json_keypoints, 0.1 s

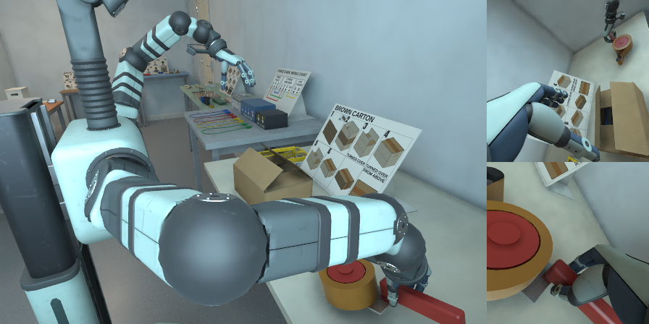R 502 -424 840, 0 1 -100, 95 30 1, 16, tips 12 22 105, 13 51 105, 4 51 104, -11 50 102. L 443 190 1161, 8 -9 -99, -63 76 -12, 81, tips 13 10 103, 18 -90 104, 3 -90 105, -11 -90 102. Base. Camera 102 -691 1282, 34 86 -38, 92 -39 -5
{"right": {"points": [501.5, -425.5, 960.2, 484.7, -429.7, 840.1, 519.2, -418.9, 840.4], "thumb": [12.2, 22.0, 104.7], "index": [13.5, 50.8, 105.0], "middle": [4.0, 50.8, 103.9], "ring": [-10.5, 49.6, 101.7]}, "left": {"points": [433.3, 200.9, 1280.1, 411.3, 228.3, 1154.8, 475.2, 151.5, 1167.2], "thumb": [12.9, 10.5, 103.3], "index": [17.7, -89.5, 104.1], "middle": [3.3, -89.6, 105.4], "ring": [-10.5, -90.2, 102.4]}, "base": [0.0, 0.0, 0.000]}

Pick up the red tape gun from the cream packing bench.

{"right": {"points": [501.7, -425.6, 1009.3, 491.4, -427.5, 889.3, 511.9, -421.1, 889.3], "thumb": [16.0, 54.7, 90.7], "index": [16.3, 32.2, 97.4], "middle": [4.2, 44.7, 101.5], "ring": [-10.6, 45.7, 100.6]}, "left": {"points": [432.7, 201.4, 1280.1, 410.8, 228.6, 1154.8, 474.6, 151.9, 1167.3], "thumb": [12.9, 10.4, 103.5], "index": [17.8, -89.4, 104.2], "middle": [3.3, -89.2, 105.3]}}
